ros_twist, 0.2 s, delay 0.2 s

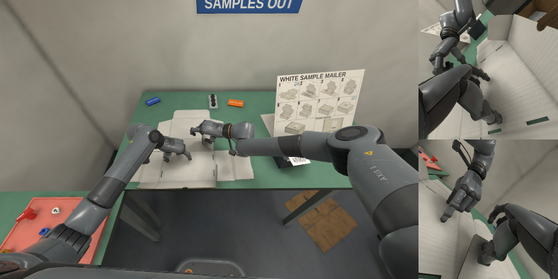R 639 74 60, 27 52 -81, 15 81 57, 30, tips 18 15 108, 27 78 109, 6 44 75, -13 40 67. L 545 163 18, 10 1 -99, -26 96 -1, 57, tips 16 3 123, 28 -98 125, 6 -44 75, -13 -40 67. Base. Head 3 50. Camera 137 4 649, 64 3 -77, 5 -100 0

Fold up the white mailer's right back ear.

right_twist: {linear: {x: -0.002, y: 0.003, z: 0.007}, angular: {x: -0.02, y: -0.02, z: 0.00}}
right_gripper: {position: 0.030}
right_thumb: {thumb_x: 0.000, thumb_y: 0.000, thumb_z: 0.000}
right_index: {index_x: 0.000, index_y: 0.000, index_z: 0.000}
right_middle: {middle_x: 0.000, middle_y: 0.000, middle_z: 0.000}
right_ring: {ring_x: 0.000, ring_y: 0.000, ring_z: 0.000}
left_twist: {linear: {x: 0.000, y: 0.000, z: 0.000}, angular: {x: 0.00, y: 0.00, z: 0.00}}
left_gripper: {position: 0.058}
left_thumb: {thumb_x: 0.000, thumb_y: 0.000, thumb_z: 0.000}
left_index: {index_x: 0.000, index_y: 0.005, index_z: 0.000}
left_middle: {middle_x: 0.000, middle_y: 0.000, middle_z: 0.000}
left_ring: {ring_x: 0.000, ring_y: 0.000, ring_z: 0.000}
cmd_vel: {linear: {x: 0.000, y: 0.000}, angular: {z: -0.01}}
head: {pan: 0.00, tilt: 0.00}
